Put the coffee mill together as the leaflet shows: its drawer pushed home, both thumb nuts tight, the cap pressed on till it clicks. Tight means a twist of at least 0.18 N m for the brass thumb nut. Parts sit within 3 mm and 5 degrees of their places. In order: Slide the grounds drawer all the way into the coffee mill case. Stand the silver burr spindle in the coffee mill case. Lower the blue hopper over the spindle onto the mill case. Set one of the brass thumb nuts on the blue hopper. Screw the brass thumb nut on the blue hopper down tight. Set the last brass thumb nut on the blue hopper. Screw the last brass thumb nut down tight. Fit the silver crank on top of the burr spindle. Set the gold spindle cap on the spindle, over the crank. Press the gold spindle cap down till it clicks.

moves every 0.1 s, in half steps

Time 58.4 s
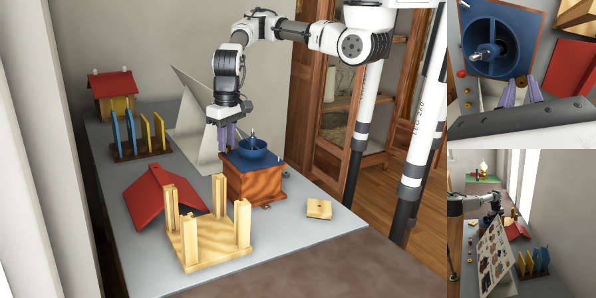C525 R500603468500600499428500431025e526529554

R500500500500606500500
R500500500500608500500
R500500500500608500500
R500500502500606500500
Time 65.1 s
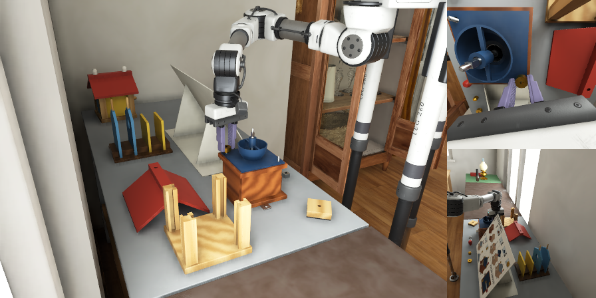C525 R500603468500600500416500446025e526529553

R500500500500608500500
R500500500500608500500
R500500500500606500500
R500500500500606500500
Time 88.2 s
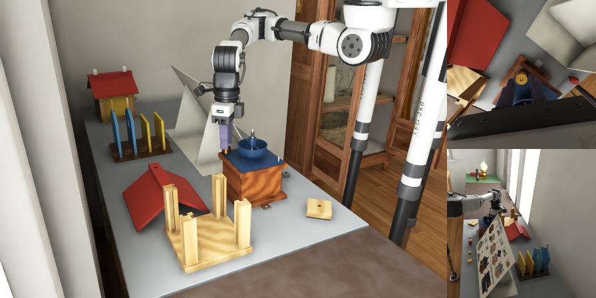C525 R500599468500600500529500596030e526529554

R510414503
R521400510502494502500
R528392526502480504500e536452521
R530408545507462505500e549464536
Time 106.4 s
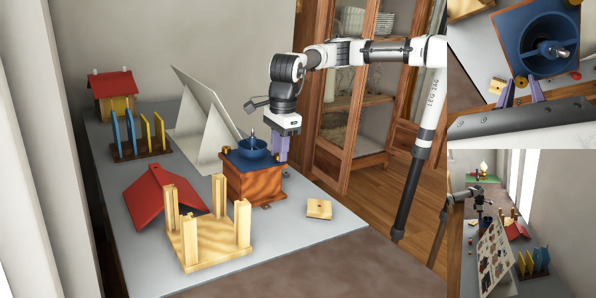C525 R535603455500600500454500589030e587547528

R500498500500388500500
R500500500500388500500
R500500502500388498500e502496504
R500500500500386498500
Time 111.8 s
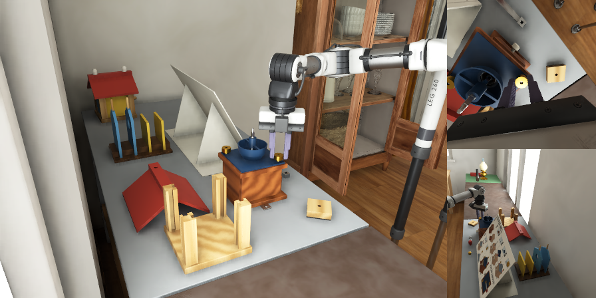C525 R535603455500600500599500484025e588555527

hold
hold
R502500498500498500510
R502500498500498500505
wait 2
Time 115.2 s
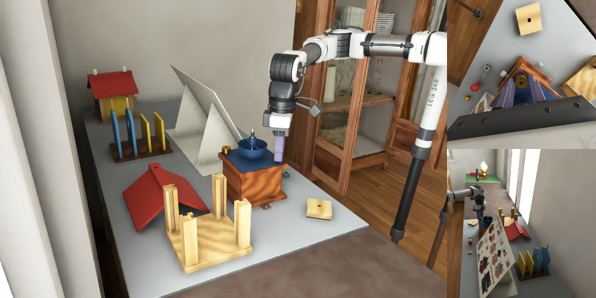C525 R535603455500600500485500401030e587541528

R500500500500394500500
R500500500500432500500
R500500500500472500500
hold
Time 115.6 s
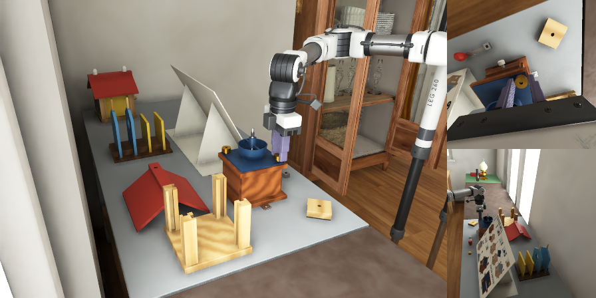C525 R535603455500600500535500406030e587540528

hold
R500500500500502500471
hold
hold
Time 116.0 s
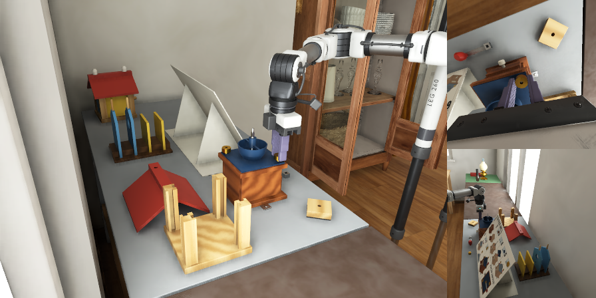C525 R535603455500600500535500406025e587540528

hold
R500500500500506500500
R500500500500544500500
R500500498500586500500e502510502
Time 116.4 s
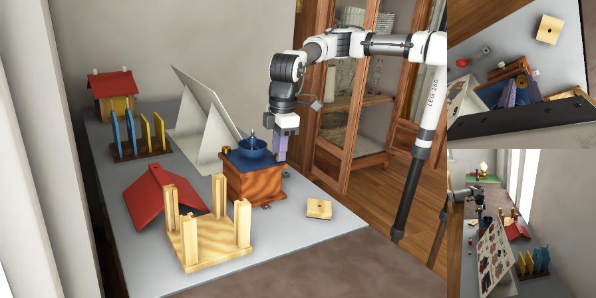C525 R535603455500600500515500401025e587540528

R500500498500608500500
R500500500500612500500
R500500500500614500500
R500500500500614500500
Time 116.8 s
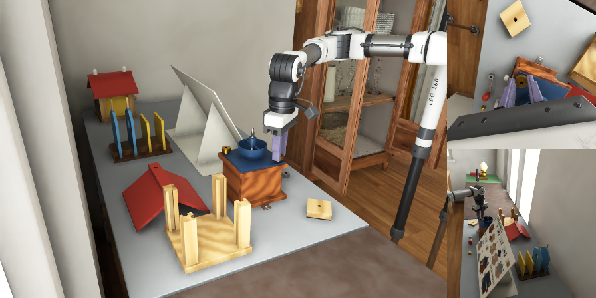C525 R535603455501600500440500420025e587541528

R500500500500614500500e502510502
R500500500500612500500
R500500500502612500500
R500500500502614500500e498510496
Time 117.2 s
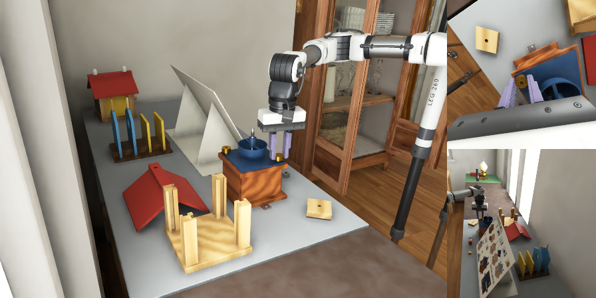C525 R535603455501600500401501488025e587543528

R500500500500614500500
R500500500500614502500
R500500500500612502500
R500500500502612500500
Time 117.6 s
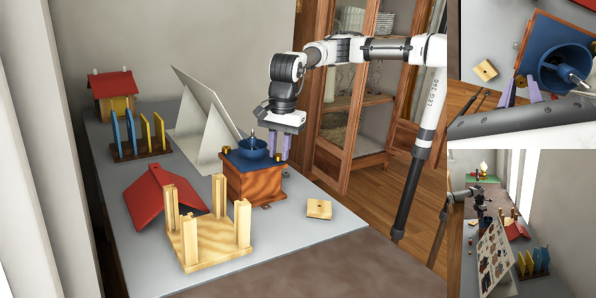C525 R535603455500600500422500563025e587545528

R502500500500614500500e502514500
R502500500500614500500
R502500500500614500500
R502500500502612500500
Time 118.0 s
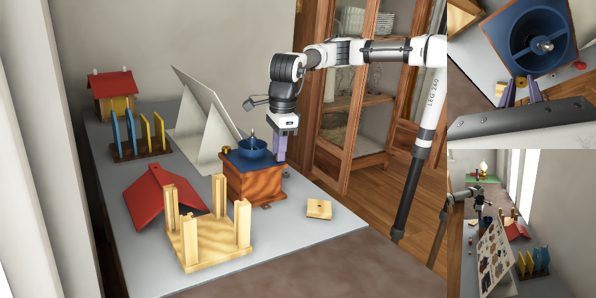C525 R535603455500600500492500600025e587547528

R502500500502612500500e500518496
R502500500500614500500
R502500500500614500500
R502500500500612500500
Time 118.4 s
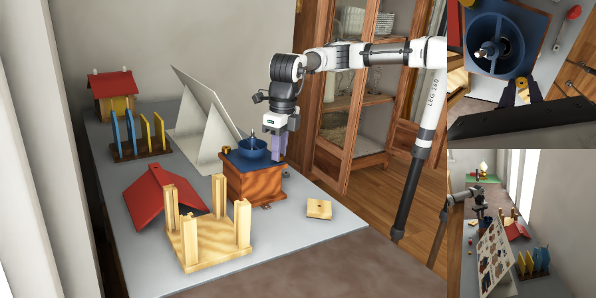C525 R535603455500600500567500575025e588550528

R502500500500612500500
R502500498500614500500
R502500498500614500500e502522496
R502500498500606500500
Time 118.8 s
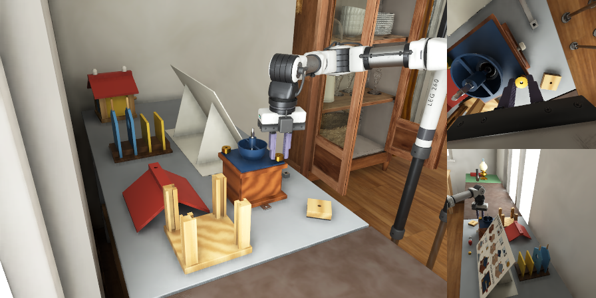C525 R535603455500600500600500504025e588553527

R502500498500568500500
hold
R500500498500504500500
hold
R502500498500500500510
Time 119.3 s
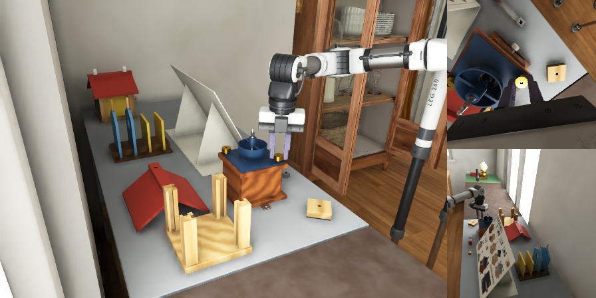C525 R535603455500600500599500483025e588555527

R502500498500500500505
hold
R500500500500498500500
hold
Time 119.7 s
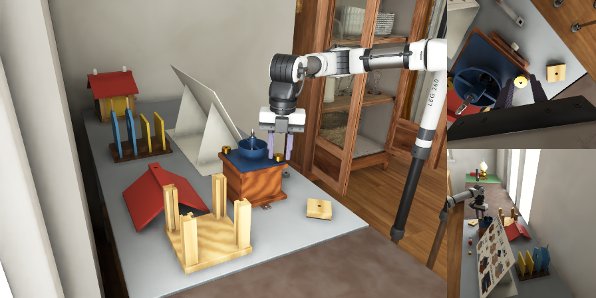C525 R535603455500600500599500483030e588555527

hold
R500500500500492500500
R500500500500456500500
R500500500500416500500
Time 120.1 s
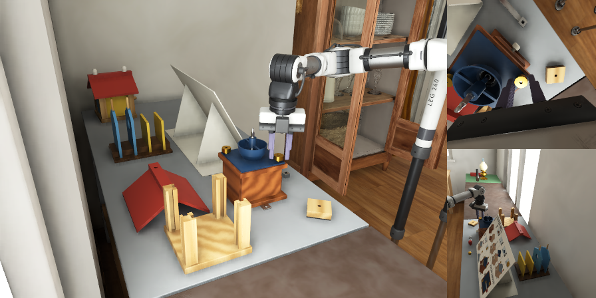C525 R535603455500600500600500495030e588554527

R500500500500392500500
R500500500500386500500
R500500500500386498500
R500498500500388498500e498490500
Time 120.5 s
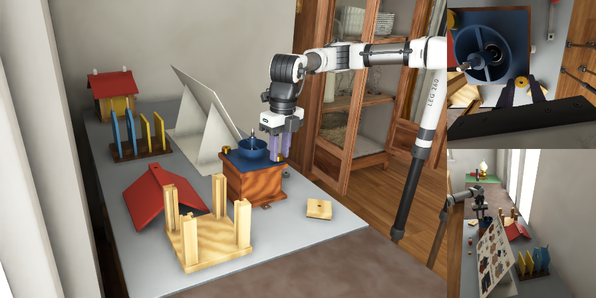C525 R535603455500600501574499567030e587550528

R500500500498388500500
R500500500498388500500
R498500502500386500500
R500500500500386500500
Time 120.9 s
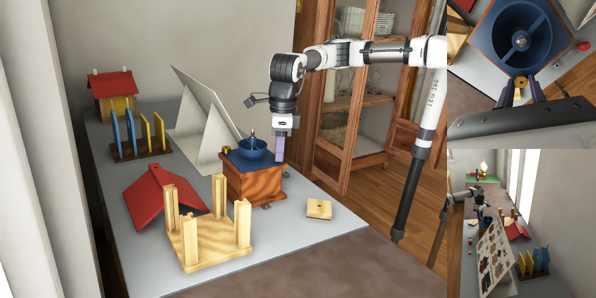C525 R535603455500600500503500600030e587548528

R500500500500388500500
R500500500500388500500e500492502
R500500500500386500500
R500500500500386498500
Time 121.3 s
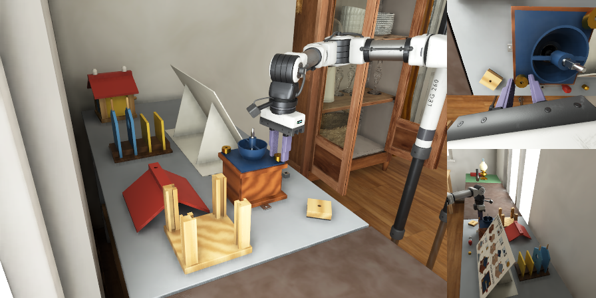C525 R535603455500600501430500571030e587546528

R500498500500388498500
R500500500498388500500
R500500500498386500500e500498500
R500500500500386500500
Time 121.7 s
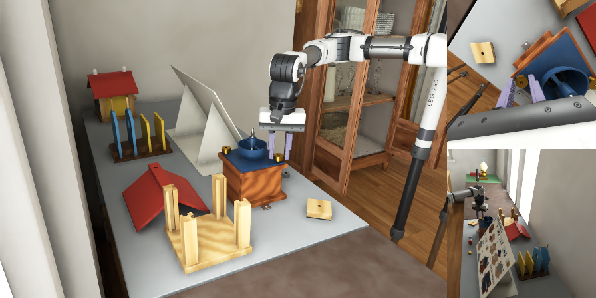C525 R535603455500600500400500499030e587543529

R500500500500388500500
R500500500500388500500
R500500502500388498500
R500500500500386498500
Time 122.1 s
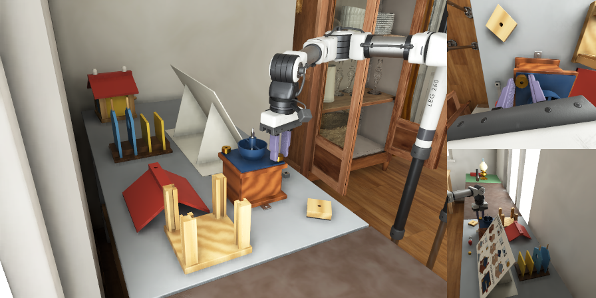C525 R535603455500600500431500427030e587542528

R500500500500386500500e500496500
R500500500500388500500
R500500500500388500500
R500500500500394500500
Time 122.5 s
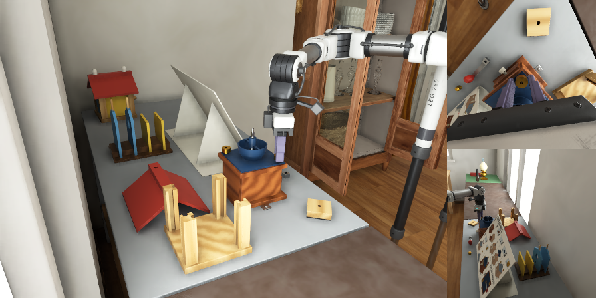C525 R535603455500600500505500400030e587540528

R500498500500432500500
R500500500500472500500
hold
hold
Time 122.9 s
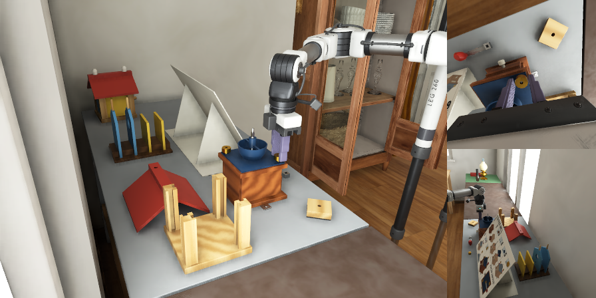C525 R535603455500600500535500406030e587539528

R500500500500502500471
hold
hold
hold
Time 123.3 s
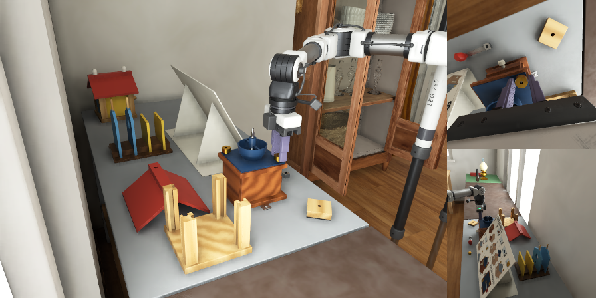C525 R535603455500600500535500406030e587540528

hold
hold
R500500500500506500500
R500500500500544500500e502510502
